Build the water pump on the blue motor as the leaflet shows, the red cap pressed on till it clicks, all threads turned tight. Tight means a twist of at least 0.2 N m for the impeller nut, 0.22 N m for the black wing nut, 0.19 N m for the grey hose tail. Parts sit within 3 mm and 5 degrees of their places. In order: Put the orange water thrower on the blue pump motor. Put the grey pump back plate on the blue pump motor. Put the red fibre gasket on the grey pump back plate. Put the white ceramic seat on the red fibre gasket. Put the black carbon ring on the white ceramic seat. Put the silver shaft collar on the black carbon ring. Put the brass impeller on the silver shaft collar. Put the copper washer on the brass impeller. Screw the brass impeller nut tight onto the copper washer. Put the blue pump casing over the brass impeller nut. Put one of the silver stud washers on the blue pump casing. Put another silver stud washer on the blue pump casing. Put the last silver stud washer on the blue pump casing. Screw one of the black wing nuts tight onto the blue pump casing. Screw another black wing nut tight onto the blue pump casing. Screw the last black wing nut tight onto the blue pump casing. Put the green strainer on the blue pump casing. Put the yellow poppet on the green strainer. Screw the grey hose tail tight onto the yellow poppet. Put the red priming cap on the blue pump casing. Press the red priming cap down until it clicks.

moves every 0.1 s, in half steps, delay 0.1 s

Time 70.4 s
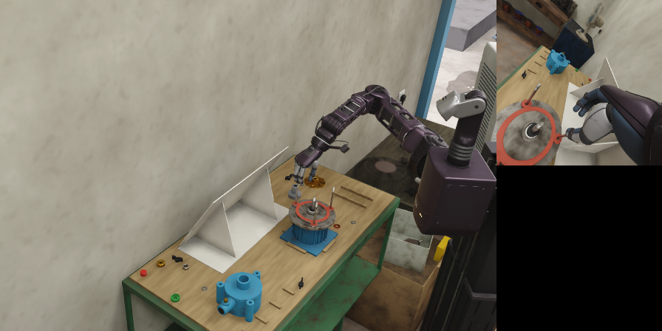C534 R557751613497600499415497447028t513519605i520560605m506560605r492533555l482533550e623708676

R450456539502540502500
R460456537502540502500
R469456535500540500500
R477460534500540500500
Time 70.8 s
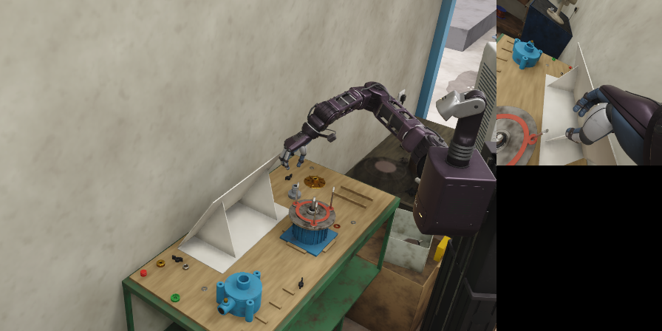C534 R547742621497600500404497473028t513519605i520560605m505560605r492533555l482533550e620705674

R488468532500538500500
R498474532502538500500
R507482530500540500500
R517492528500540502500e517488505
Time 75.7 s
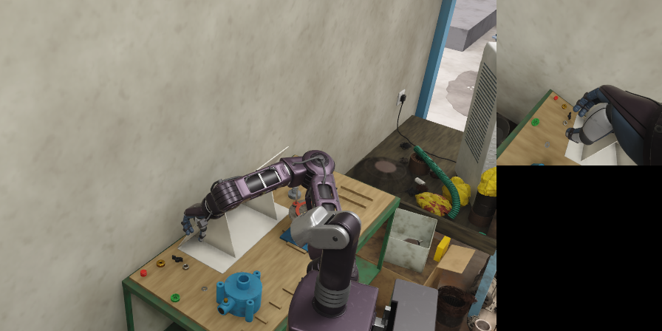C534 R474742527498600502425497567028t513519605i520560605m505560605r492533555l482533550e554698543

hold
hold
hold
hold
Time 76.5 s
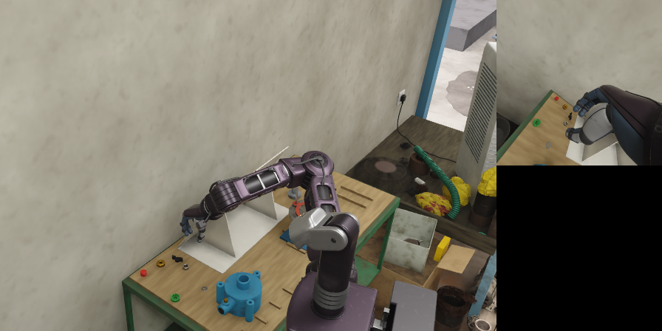C534 R474742526498600502425497567028t513519605i520560605m505560605r492533555l482533550e553698542

R489512514500508500500
R474524530500516500500
R458540549500526500500
R449552564500532500500
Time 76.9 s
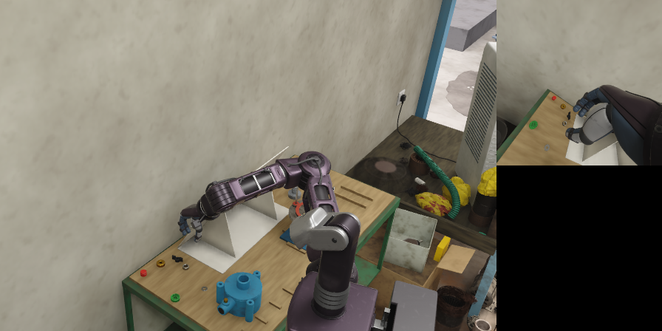C534 R471746531498600502430498572028t513519605i520560605m505560605r492533555l482533550e551698542

R446560569502536500500
R450562570502538500500
R457562565502540500500e435514488
R465562558502540502500e437516486
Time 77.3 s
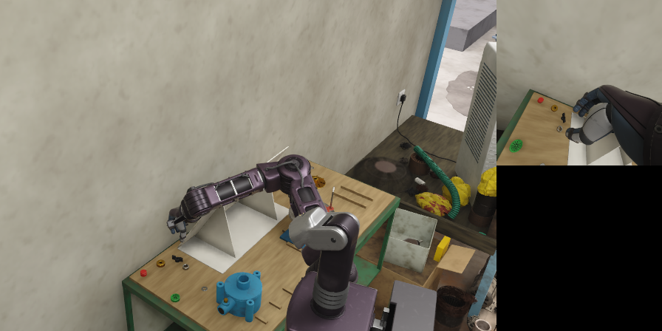C534 R460758545499600502450498587028t513519605i520560605m505560605r492533555l482533550e539701540

R472562550502540502500
R479564545502542502500
R489562539502540500500
R496562532502540500500
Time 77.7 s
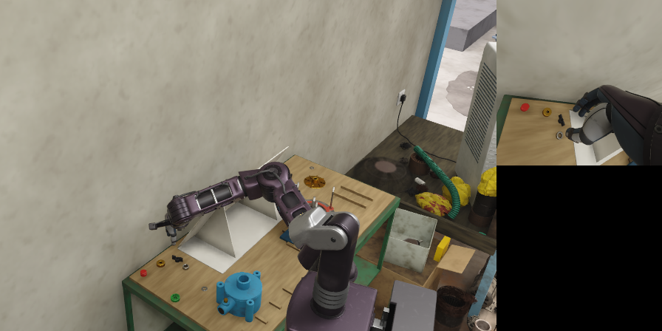C534 R455770555500600503477497597028t513519605i520560605m505560605r492533555l482533550e527705537

R504560523500540500500
R511560516500540502500
R518560512502540500500e472534487
R525560507502538500500e478528488
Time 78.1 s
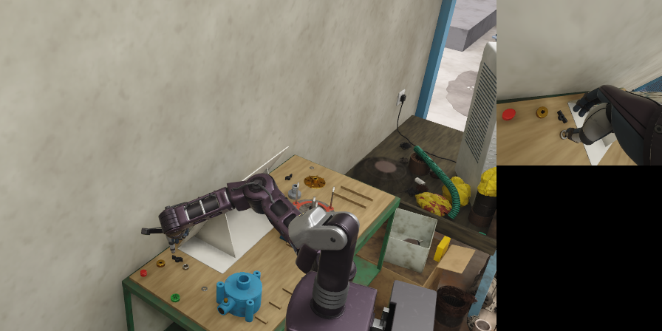C534 R456783560500600502504498600028t513519605i520560605m505560605r492533555l482533550e519713535

R528552503502534500500
R528544503500528500500
R525532507500520500500
R522520510500512500500
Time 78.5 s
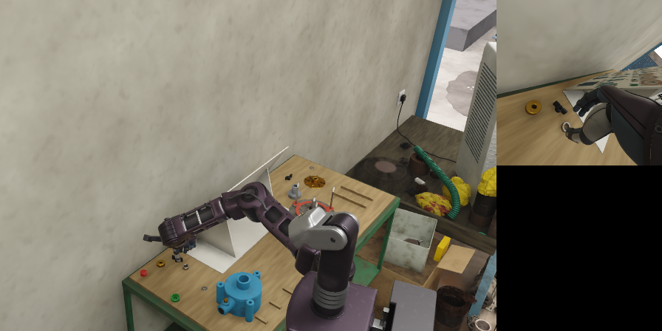C534 R461794562501600503527497596028t513519605i520560605m505560605r492533555l482533550e515718533

R515508509
R507502503500502500500
hold
R501498496
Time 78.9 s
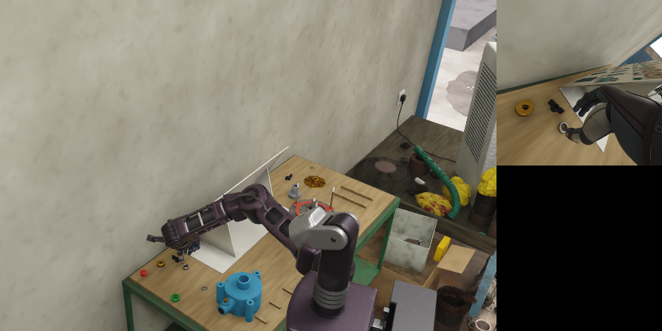C534 R463796564501600503530497595028t513519605i520560605m505560605r492533555l482533550e516720533

hold
R501510496
R505532497
R505546497
R504544499
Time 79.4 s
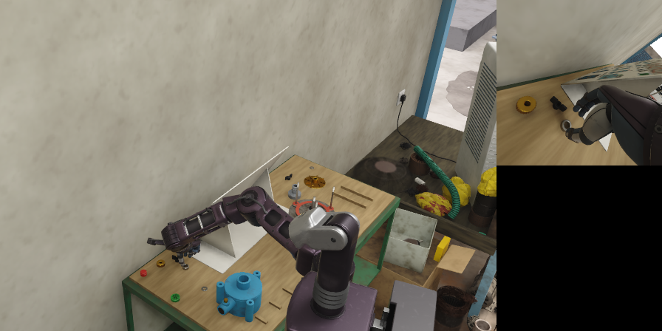C534 R464800563501600502530497595028t513519605i520560605m505560605r492533555l482533550e515722533

R500530498
R500514498
R501506496t500506500i500495500m500495500
hold
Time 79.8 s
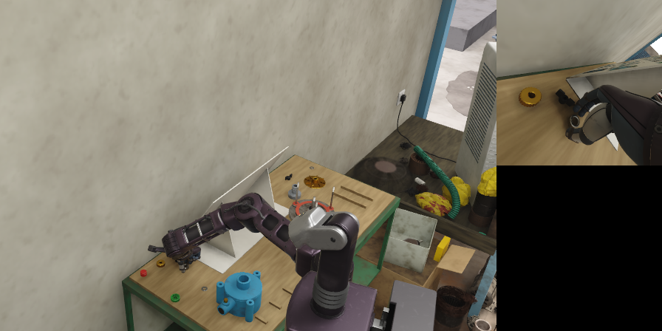C534 R464806563501600503530497595028t513519605i520560605m505559605r492533555l482533550e514727532

Rt500506500i500494500m500494500
Rt500506500i500494500m500494500
Rt500506500i500494500m500494500
Rt500502500m500496500
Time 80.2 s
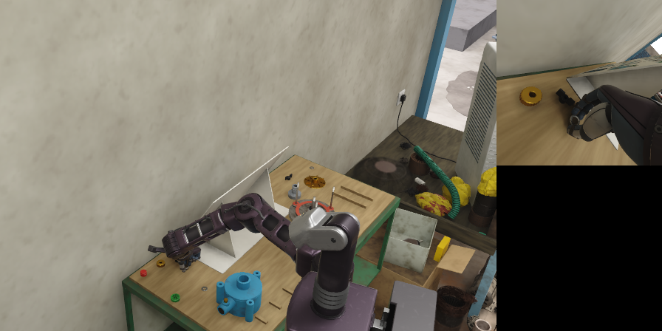C534 R464806563501600502530497595016t513524605i520552606m506552606r492533555l482533550e514727532

Rt500507498i499498499m500498499
R502502498t501512496i499496498m500497497r500500498l500501498
Rt501516495i499495498m499495497l500500498
Rt501514495r500500497l501500498
Rt501513496i498494498l501500498
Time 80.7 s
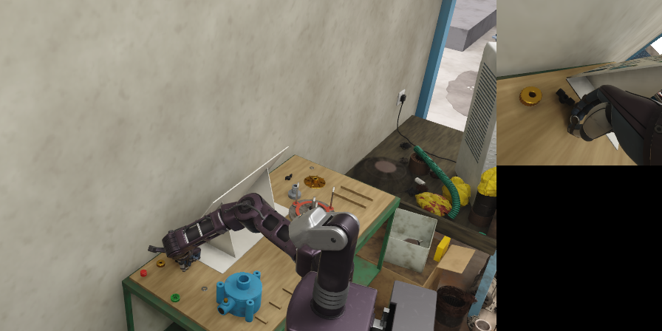C534 R464806563501600502530497595013t513526605i521552605m505552605r492533554l482533548e514727532

R502496498r500500498
R501478494t501512497r500500498l500500498
R502456488502498500500
R502438466500488500500r500500498l500500498e519452516
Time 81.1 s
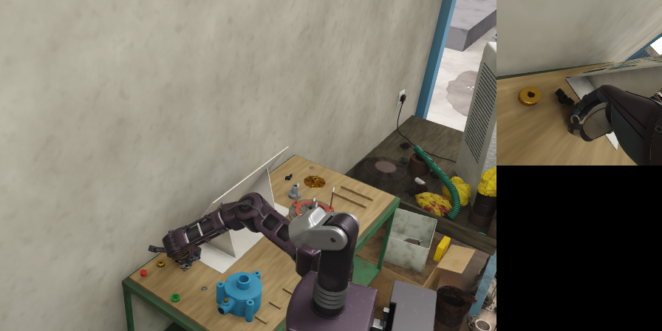C534 R464805563501600503530497595013t513526604i520552605m505552605r492533551l483533546e515726532

R502434447500476500500e524444515
R501430443500468500500r500501498
R497428449500464500500
R496426455500462498500e534452513
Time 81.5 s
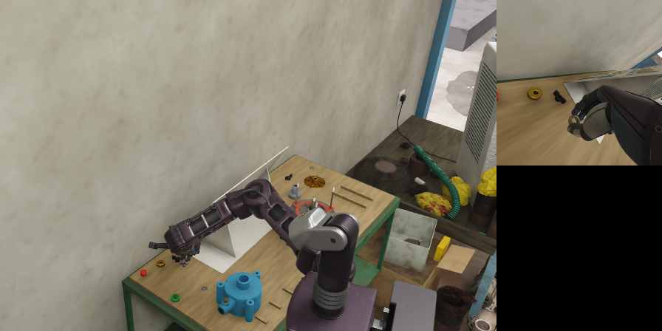C534 R464792555500600503517497599013t513526605i520552605m504552605r492533549l482533544e519716535

R494428456500460498500e528442505
R494428456500460500500t500512497r499501499l500501499e526446503
R496428457500460500500e532452504
R498428457500462500500
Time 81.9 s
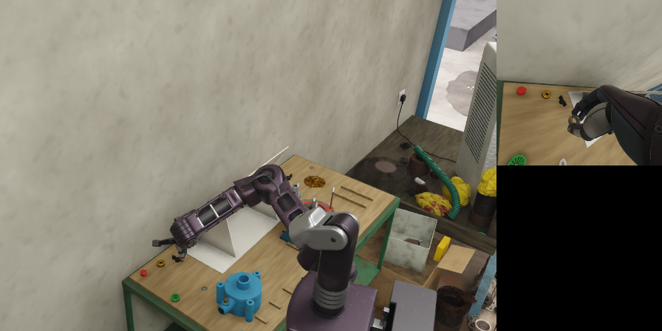C534 R463778546499600503489496599013t513526605i520552605m504552605r492534548l482533544e525705537

R496426455498462500500
R493418450498468500500
R492408446500474500500t500512496r500501499l500501499e517446487
R493402442500484498500e504420470
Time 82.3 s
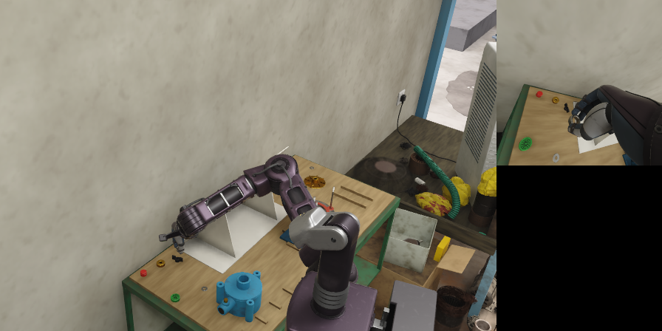C534 R462763538499600503465497593013t512526605i520552605m504552605r491535548l482534543e532698537

R493404442500492498500e498412459
R494410446500496500500e496418455
R495420452e501426453
R495434460e500438457
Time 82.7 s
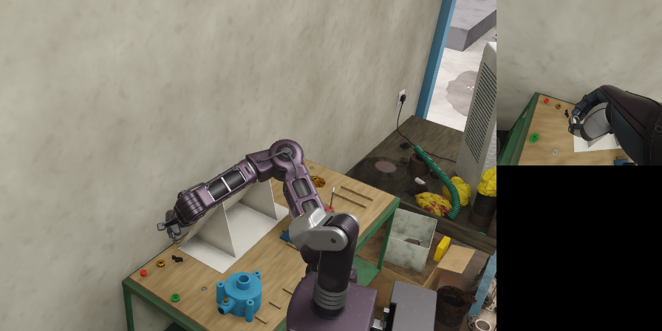C534 R460744527499600503457497590013t512526605i520552605m504552605r491536547l482535542e532682530

R498450469e500458469
R499472482e501480486
hold
hold
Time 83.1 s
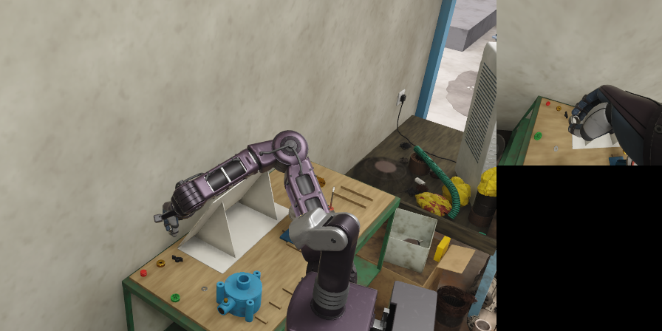C534 R460733521498600503457497590013t512526605i520552605m504552605r491536547l482535542e532673524

hold
hold
B499496499
B495486496
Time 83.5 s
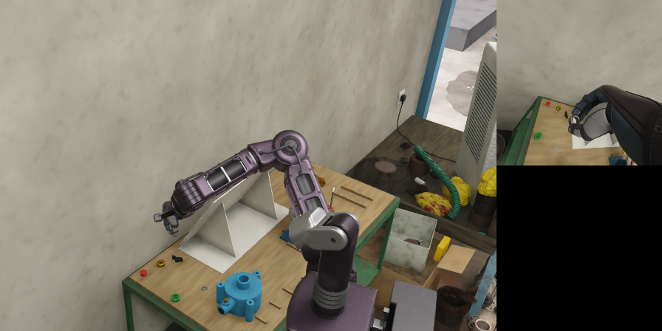C534 R460733521498600503457497590013t512526605i520552605m504552605r491536547l482535542e532673524

R502498500 B490473491
B486460486
B483452483
B482449483
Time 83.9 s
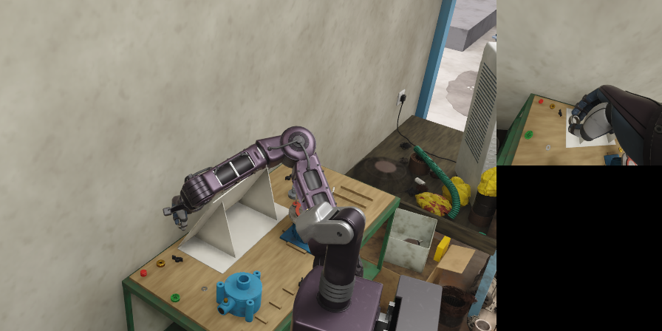C534 R468733530499600503459497591013t512526605i520552605m504552605r491536547l482535542e541673532

B484454485
B487462487
B492476492
B496489496
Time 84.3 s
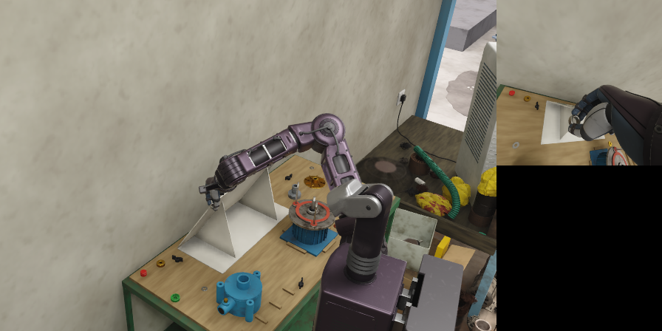C534 R487733551498600502463497593013t512526605i520552605m504552605r491536547l482535542e558673548

B497491497
B494481494
B490466490
B487454486
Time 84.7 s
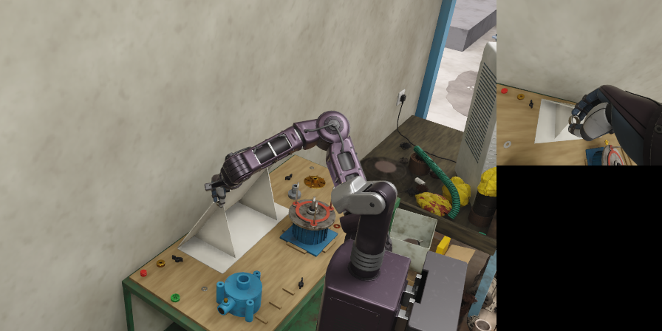C534 R490733554499600504464496593013t512526605i520552605m504552605r491536547l482535542e564673553

B486449484
B486449485
B487455487
B490464489
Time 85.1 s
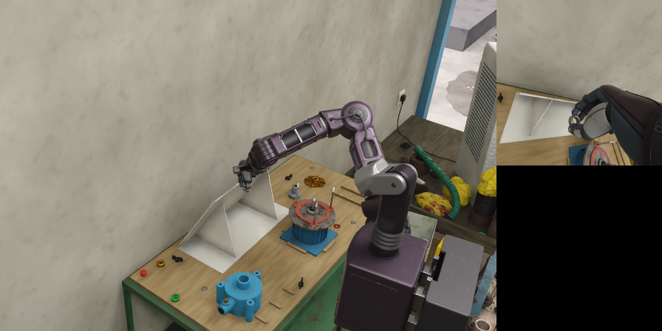C534 R511733576498600503468497595013t512526605i520552605m504552605r491536547l482535542e582673569

B493478493
B497489496
B498490497
B496479493
